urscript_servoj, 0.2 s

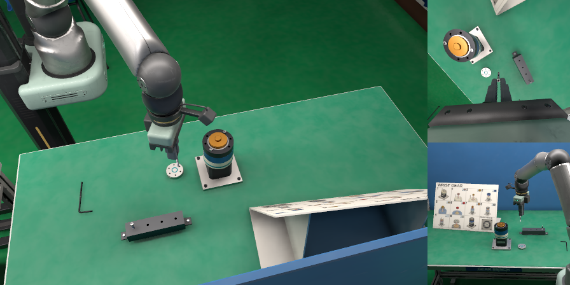R joints 61 31 0 93 0 56 -37, 299 -484 188, 0 -1 -100, -42 -91 1, 7. Torso joints 522. Camera 291 -962 827, 13 60 -79, 97 -23 -2
servoj([1.0715, 0.5380, -0.0084, 1.6206, 0.0018, 0.9761, -0.6410])
rq_move(239)
set_torso([0.522])

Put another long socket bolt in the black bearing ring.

servoj([0.9879, 0.5052, -0.0006, 1.6353, -0.0008, 0.9966, -0.5492])
rq_move(255)
